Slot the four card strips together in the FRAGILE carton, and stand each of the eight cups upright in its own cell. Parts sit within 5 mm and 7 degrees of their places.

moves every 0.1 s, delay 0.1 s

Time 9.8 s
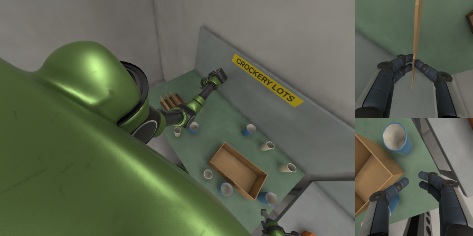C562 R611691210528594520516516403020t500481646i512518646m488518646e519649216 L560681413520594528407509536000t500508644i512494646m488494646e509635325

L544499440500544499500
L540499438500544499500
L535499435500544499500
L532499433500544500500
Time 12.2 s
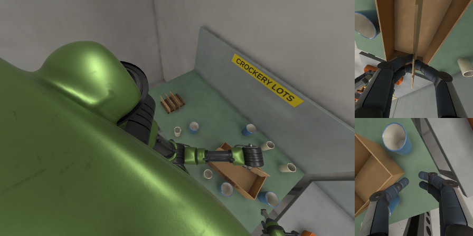C562 R611691210528594520516516403020t500481646i512518646m488518646e519649216 L602681273522594473556511582000t500508644i512494646m488494646e497650280

hold
hold
hold
L498499500500501500500
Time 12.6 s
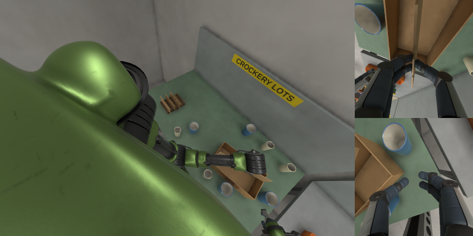C562 R611691210528594520516516403020t500481646i512518646m488518646e519649216 L603681268522593472556511582000t500508644i512494646m488494646e498650279

hold
L500502500
L502508499500501501500
R499499504501502502500 L503513498500502501500
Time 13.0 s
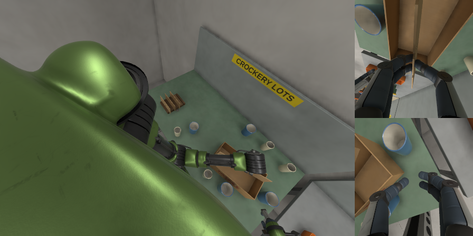C562 R611691210528594520516516403020t500481646i512518646m488518646e519649216 L603682268522593472557511582000t500508644i512494646m488494646e498650279

R501499513501506506500 L502518498500502501500
R503500523502512512500 L500521498500505500500
R505500532503517517500 L498525498500510500500
R506501539504520520500 L497529498500513500500
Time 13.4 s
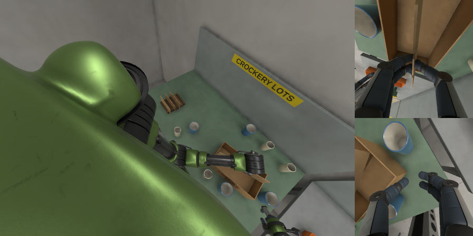C562 R612691214522595519507518402020t500481646i512518646m488518646e519649214 L604687267520594471559512580000t500508644i512494646m488494646e498650279

R506501543504522522500 L497532498500514500500
R506503545503523523500 L497533498500510500500
R506506546501524524500 L498534499
R506508547500524524500 L498533499
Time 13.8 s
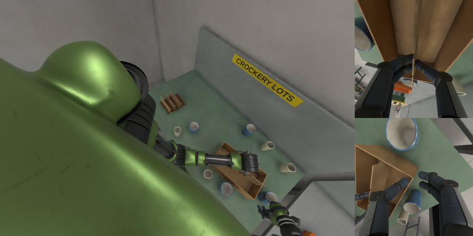C562 R614692227503598519480519404020t500481646i512518646m488518646e522650206 L603698267515594469569512571000t500508644i512494646m488494646e497650280

R506510547499524523500 L498531500
R506512547498524523500 L498526500
R506514546496523522500 L498520500
R506514542496521521500 L499513499
